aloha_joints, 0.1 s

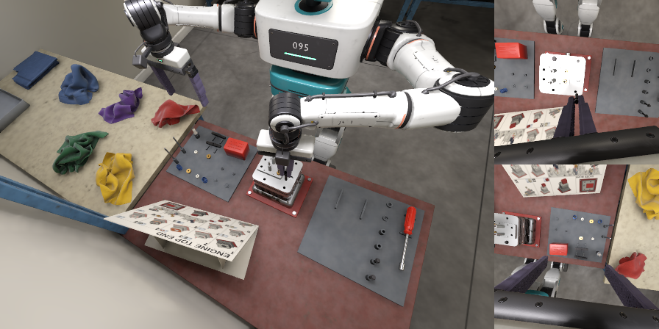R joints 114 59 -81 108 -68 114 -125, 383 -285 358, 0 0 -100, 0 -100 0, 128. L joints 110 26 -97 93 108 -91 80, 458 92 262, 0 1 -100, -23 97 1, 9. Torso joints 379. Base. Camera 724 209 866, -35 -34 -88, -47 87 -15
[1.920, 0.447, -1.697, 1.625, 1.885, -1.590, 1.395, 0.07, 1.991, 1.027, -1.412, 1.881, -1.179, 1.984, -2.187, 1.00, 0.379, 0.000, 0.000, 0.000]

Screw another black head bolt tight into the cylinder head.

[1.946, 0.288, -1.693, 1.492, 1.928, -1.585, 1.647, 0.00, 1.990, 1.028, -1.412, 1.881, -1.180, 1.983, -2.188, 1.00, 0.380, 0.000, 0.000, 0.000]
